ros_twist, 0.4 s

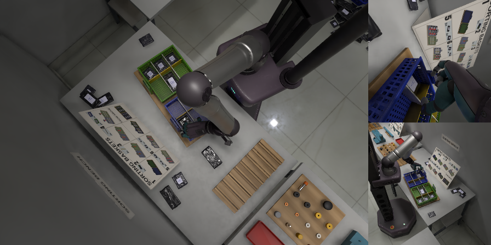R 372 111 840, 9 -65 -76, 99 15 -1, 39, tips 15 10 115, 15 84 117, 7 43 72, -10 40 62, -21 38 56. Base. Camera 473 262 1972, -7 -15 -99, -89 45 0

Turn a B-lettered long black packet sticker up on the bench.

twist: {linear: {x: 0.001, y: 0.001, z: 0.036}, angular: {x: 0.01, y: 0.00, z: 0.01}}
gripper: {position: 0.040}
thumb: {thumb_x: 0.000, thumb_y: 0.000, thumb_z: 0.000}
index: {index_x: 0.000, index_y: 0.000, index_z: 0.000}
middle: {middle_x: -0.003, middle_y: 0.000, middle_z: 0.003}
ring: {ring_x: 0.000, ring_y: 0.000, ring_z: 0.007}
little: {little_x: 0.000, little_y: 0.001, little_z: 0.006}
cmd_vel: {linear: {x: 0.000, y: 0.000}, angular: {z: 0.000}}
